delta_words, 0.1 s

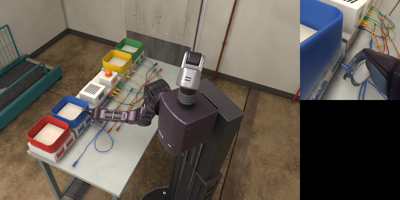R -304 1236 1041, -47 88 -3, 41 24 88, 1, tips 16 28 90, 16 45 92, 6 37 53, -9 36 47, -18 35 42. Base. Camera 1262, 3 70 71, 100 -4 0

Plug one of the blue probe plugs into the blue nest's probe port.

R left 3 up 1 away 2 close 1t501508496i501492495m500500500r500500500l501499501 B500500500
